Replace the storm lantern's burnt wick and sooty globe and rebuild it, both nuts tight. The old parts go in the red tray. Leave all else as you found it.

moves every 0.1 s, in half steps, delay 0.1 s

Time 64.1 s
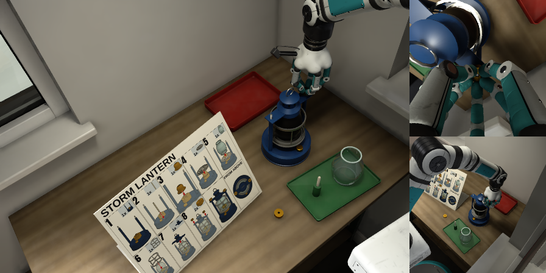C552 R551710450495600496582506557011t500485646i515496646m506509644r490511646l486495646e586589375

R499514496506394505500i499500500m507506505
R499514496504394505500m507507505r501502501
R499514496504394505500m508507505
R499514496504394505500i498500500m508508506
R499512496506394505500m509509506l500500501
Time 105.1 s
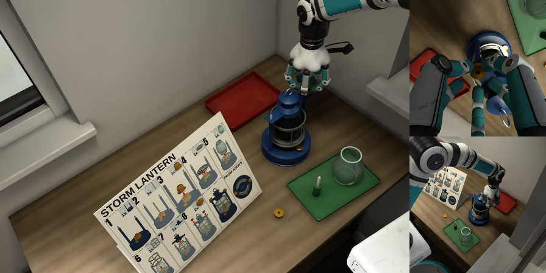C552 R550707450500600500420500440031t500476647i523491647m514519646r486519646l470492649e585587373

R504516499
R503518497
R501514498
R502510499
R502504499l501500500
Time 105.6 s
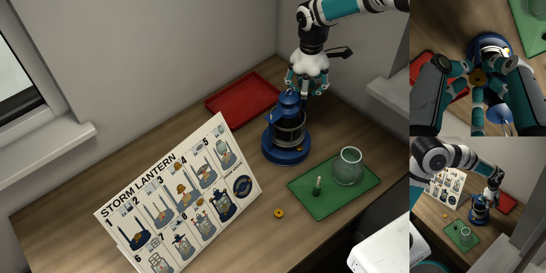C552 R550711450500600499420500440032t500476647i523492647m514519646r486520647l476493647e585589375

hold
Rt500502500i498501500m499499500r502498500l502501500
Rt500505500i494502500m497496500r503496500l505502500
Rt500505500r503496500l506502500
Rt500505500i494502500m497496500r504495500l506502500
Rt500505500i498501499m497496500l505501499
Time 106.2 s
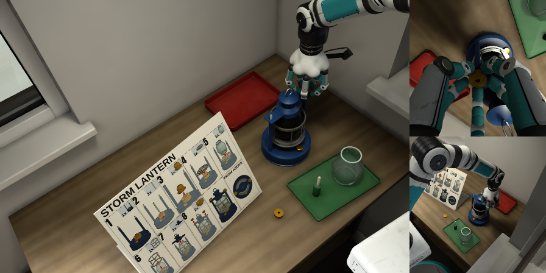C552 R550712450500600500420500440025t500480647i519493647m512517647r488517647l480494647e584589375

Rt500503498i494502497m497496498r503495497l505501497
Rt500506496i489504494m495493495r506492494l510503494
Rt500508495i486505492m493490492r508489492l513504492
Rr508490493l512504493
Rt500507496m493491494
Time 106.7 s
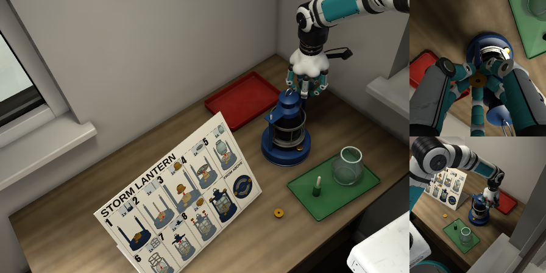C552 R550712450500600500420500440021t500482646i518494647m511515646r489515647l482495646e584589375

Ri488505493
hold
hold
R502492499
R502486499
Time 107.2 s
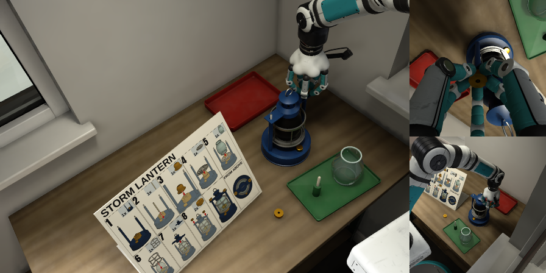C552 R550712450500600500420500440020t500482646i517493647m511515646r489515646l483495646e584589375

hold
hold
hold
R502472499
R499442498
